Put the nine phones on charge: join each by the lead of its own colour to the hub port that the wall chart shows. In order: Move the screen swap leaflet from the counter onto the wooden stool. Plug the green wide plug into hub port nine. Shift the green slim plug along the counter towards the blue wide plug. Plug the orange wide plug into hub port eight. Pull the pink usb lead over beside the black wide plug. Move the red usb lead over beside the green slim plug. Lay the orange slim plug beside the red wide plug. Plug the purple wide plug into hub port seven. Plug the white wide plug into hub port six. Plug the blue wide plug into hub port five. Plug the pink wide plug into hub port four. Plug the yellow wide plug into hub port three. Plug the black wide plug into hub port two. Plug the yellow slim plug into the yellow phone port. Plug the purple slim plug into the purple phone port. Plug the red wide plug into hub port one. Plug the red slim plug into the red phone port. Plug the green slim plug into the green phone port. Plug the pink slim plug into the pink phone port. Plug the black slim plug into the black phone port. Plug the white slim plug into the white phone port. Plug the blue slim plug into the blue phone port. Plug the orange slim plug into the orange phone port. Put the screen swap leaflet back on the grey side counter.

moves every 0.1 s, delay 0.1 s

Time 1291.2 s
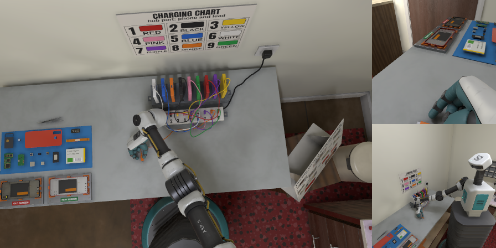C580 R447814267509581442402498483006t515532624i515562626m507544575r490540566l478539559e495743237

hold
R500502499
R500503499500499500500t499500500
R501502499
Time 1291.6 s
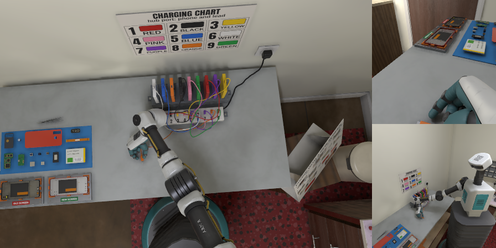C580 R447814267509581442402498483006t516532624i515562626m507544575r490540566l478539559e495742237

hold
R501502499t499501500
R501502500
hold
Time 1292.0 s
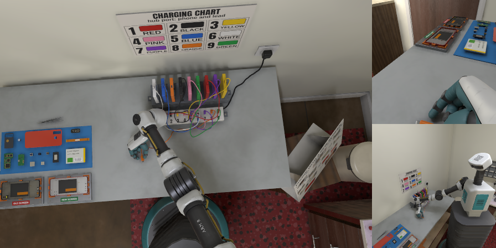C580 R448814267509581442402498482006t515532625i515562626m507544575r490540566l478539559e494741238

R501502499
R502502499
Rt498500500
R502502499t498499500
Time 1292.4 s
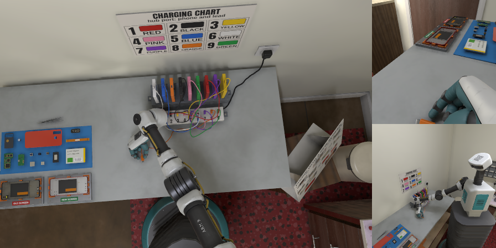C580 R448814267509581442402498482004t516534624i515562626m507544575r490540566l478539559e495741238

hold
hold
Rt498497500
Rt498496501
Rt497496501
